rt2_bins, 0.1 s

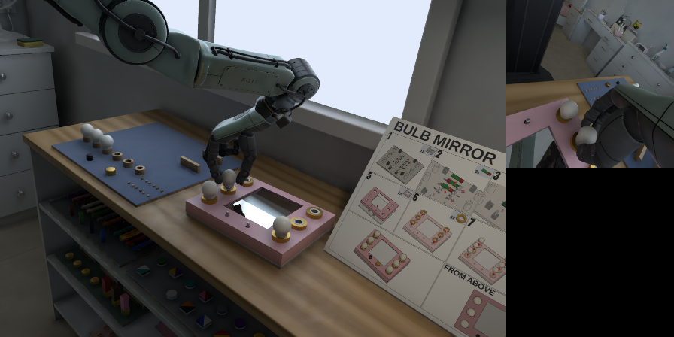R 591 -135 79, 0 1 -100, -53 85 1, 26, tips 19 31 149, 31 76 151, 8 76 150, -13 49 72. Base. Camera -21 -716 498, 69 58 -43, 67 -74 9

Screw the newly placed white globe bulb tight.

0 128 128 128 126 128 108 231 128 128 128 128 128 128 128 128 128 128 128 127 128 128 128
